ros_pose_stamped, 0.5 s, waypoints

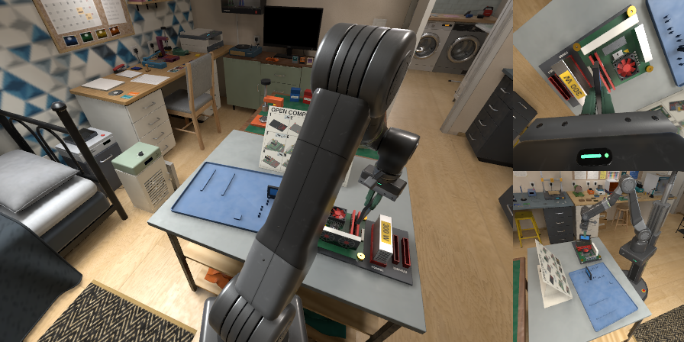R 393 -379 185, 0 0 -100, 75 66 1, 9. Base. Camera -84 -4 744, 76 -2 -65, -3 -100 0
pose: {position: {x: 0.3929, y: -0.3791, z: 0.1854}, orientation: {x: 0.409, y: 0.912, z: 0.003, w: 0.001}}
gripper: {position: 0.0085}
base: {forward: 0.0000, left: 0.0000, turn_left: 0.000}

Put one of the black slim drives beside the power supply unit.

pose: {position: {x: 0.3326, y: -0.4859, z: 0.1567}, orientation: {x: 0.221, y: 0.975, z: 0.001, w: 0.000}}
gripper: {position: 0.0000}
base: {forward: 0.0000, left: -0.0001, turn_left: 0.000}
